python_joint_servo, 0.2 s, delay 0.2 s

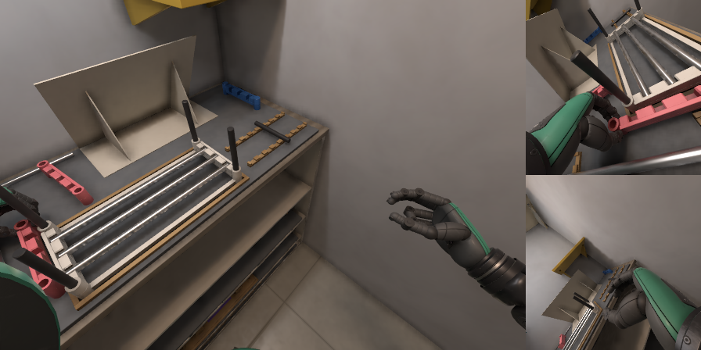R joints 6 77 -41 118 -139 -27 -74, 410 -149 144, 8 100 0, 100 -8 0, 27, tips 15 26 124, 24 68 126, 6 68 126, -10 40 66, -21 40 59. L joints -33 40 62 93 83 -83 -57, 243 610 52, 0 0 -100, -95 32 0, 18, tips 15 -30 124, 24 -64 126, 6 -63 126, -10 -40 58, -21 -40 53. Torso joints 305. Base. Head 14 43. Camera 108 20 501, 66 18 -73, 25 -97 -2
right.servo_j([0.110, 1.352, -0.718, 2.059, -2.432, -0.475, -1.299])
right.gripper.move(0.027)
right.move_thumb(0.015, 0.026, 0.124)
right.move_index(0.024, 0.068, 0.126)
right.move_middle(0.006, 0.068, 0.126)
right.move_ring(-0.010, 0.040, 0.066)
right.move_little(-0.021, 0.040, 0.059)
left.servo_j([-0.568, 0.702, 1.084, 1.632, 1.453, -1.445, -1.002])
left.gripper.move(0.018)
left.move_thumb(0.015, -0.030, 0.124)
left.move_index(0.024, -0.064, 0.126)
left.move_middle(0.006, -0.063, 0.126)
left.move_ring(-0.010, -0.040, 0.058)
left.move_little(-0.021, -0.040, 0.053)
torso.move(0.305)
base.move(0.000, 0.000, 0.000)
head.move(0.250, 0.751)

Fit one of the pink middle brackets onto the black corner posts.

right.servo_j([0.111, 1.350, -0.720, 2.057, -2.434, -0.475, -1.298])
right.move_middle(0.007, 0.068, 0.125)
right.move_little(-0.022, 0.040, 0.059)
left.servo_j([-0.498, 0.823, 1.028, 1.441, 1.476, -1.430, -1.061])
left.gripper.move(0.004)
left.move_thumb(0.016, -0.039, 0.122)
left.move_index(0.023, -0.060, 0.125)
left.move_middle(0.006, -0.058, 0.124)
left.move_ring(-0.010, -0.041, 0.057)
left.move_little(-0.021, -0.041, 0.052)
